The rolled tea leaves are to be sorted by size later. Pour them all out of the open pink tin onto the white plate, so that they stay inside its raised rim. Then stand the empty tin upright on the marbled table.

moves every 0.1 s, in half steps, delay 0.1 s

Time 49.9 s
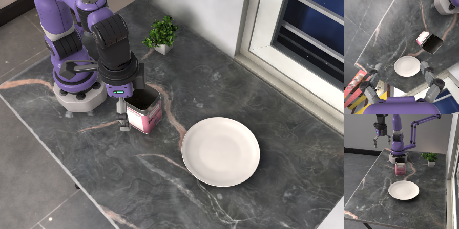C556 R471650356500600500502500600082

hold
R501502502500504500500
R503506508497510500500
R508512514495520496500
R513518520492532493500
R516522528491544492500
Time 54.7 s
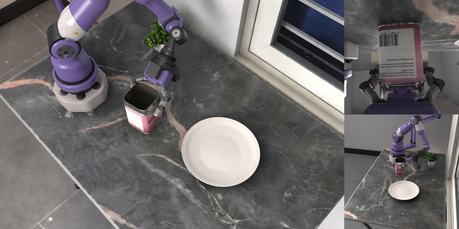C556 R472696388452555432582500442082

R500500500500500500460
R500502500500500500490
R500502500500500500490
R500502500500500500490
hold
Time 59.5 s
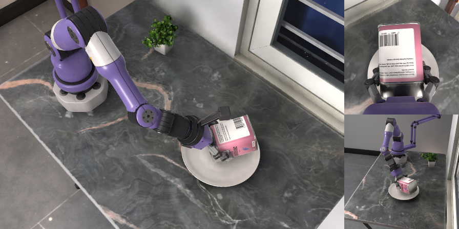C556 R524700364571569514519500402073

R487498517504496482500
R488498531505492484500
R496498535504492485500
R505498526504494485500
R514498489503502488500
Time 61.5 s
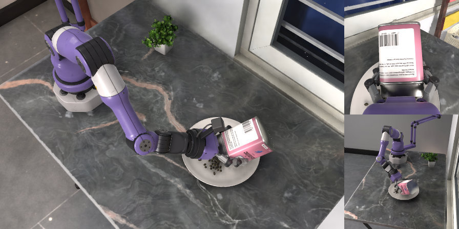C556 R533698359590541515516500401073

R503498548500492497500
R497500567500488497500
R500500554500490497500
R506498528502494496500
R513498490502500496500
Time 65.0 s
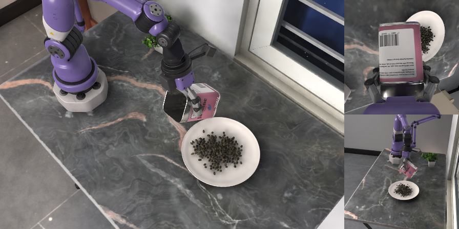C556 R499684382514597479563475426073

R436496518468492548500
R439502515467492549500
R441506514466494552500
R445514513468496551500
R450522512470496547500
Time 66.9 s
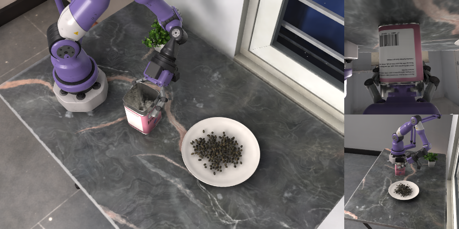C556 R472696388452555432582499442073

hold
hold
R501494502
R502486503
R504470505505500496500
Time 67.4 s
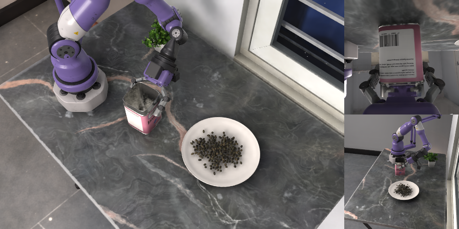C556 R472696388452555432582500442082

R506452508510500493500
R508438511519500486500
R511432514531500477500
R510436513537500473500
R508446511539500471500
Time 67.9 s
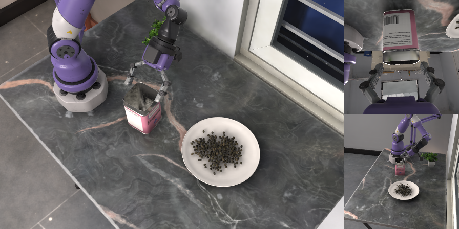C556 R474682391459570441582500442082

R507460510532500476500
R505476506521500485500
R502488503511500492500
R501496502505500496500
R500500500
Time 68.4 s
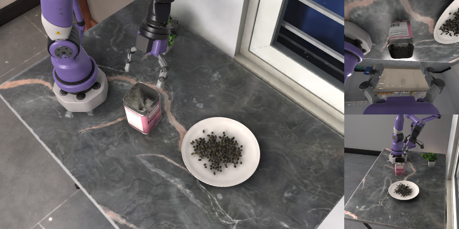C556 R475672393474589462582499443082

hold
hold
hold
hold
hold
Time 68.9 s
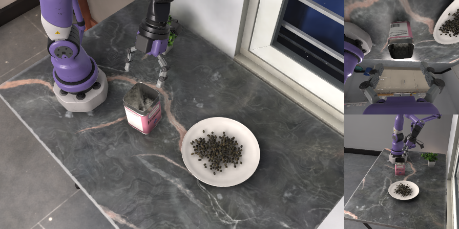C556 R475672393474589462582499443082

hold
hold
hold
hold
hold
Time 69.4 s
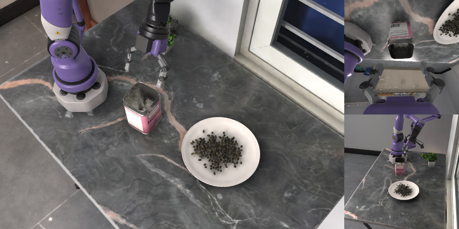C556 R475672393474589462582499443082

done
